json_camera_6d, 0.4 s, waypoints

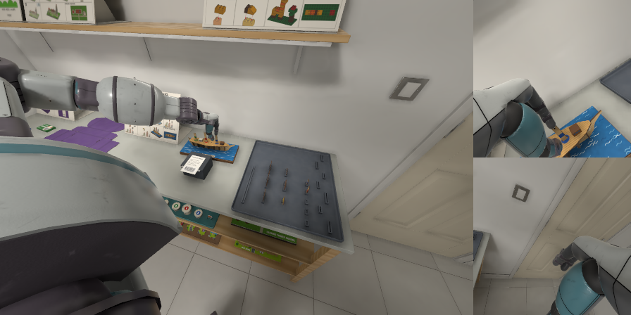R 556 38 167, 0 72 70, 74 -47 49, 119, tips 21 -14 152, 30 130 154, 6 130 155. L -121 -119 838, 6 63 77, -32 74 -58, 9, tips 21 -37 153, 23 -79 155, 9 -55 92. Base. Head 48 44. Camera 639, 0 -72 -69
{"right": {"position": [0.556, 0.038, 0.167], "rotation": [-0.676, -0.513, 0.529, 0.737, -0.469, 0.487], "gripper": 0.119, "thumb": [0.021, -0.014, 0.152], "index": [0.030, 0.130, 0.154], "middle": [0.006, 0.130, 0.155]}, "left": {"position": [-0.121, -0.119, 0.838], "rotation": [0.944, 0.218, -0.247, -0.325, 0.745, -0.583], "gripper": 0.009, "thumb": [0.021, -0.037, 0.153], "index": [0.023, -0.079, 0.155], "middle": [0.009, -0.055, 0.092]}, "base": [0.000, 0.000, 0.000], "head": [0.829, 0.767]}

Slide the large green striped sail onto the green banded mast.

{"right": {"position": [0.556, 0.037, 0.167], "rotation": [-0.676, -0.512, 0.530, 0.737, -0.469, 0.487], "gripper": 0.119, "thumb": [0.021, -0.014, 0.152], "index": [0.030, 0.130, 0.154], "middle": [0.006, 0.130, 0.155]}, "left": {"position": [-0.097, -0.125, 0.797], "rotation": [0.896, 0.299, -0.327, -0.438, 0.707, -0.555], "gripper": 0.015, "thumb": [0.022, -0.034, 0.153], "index": [0.023, -0.083, 0.155], "middle": [0.009, -0.055, 0.093]}, "base": [0.000, 0.000, 0.000], "head": [0.829, 0.767]}
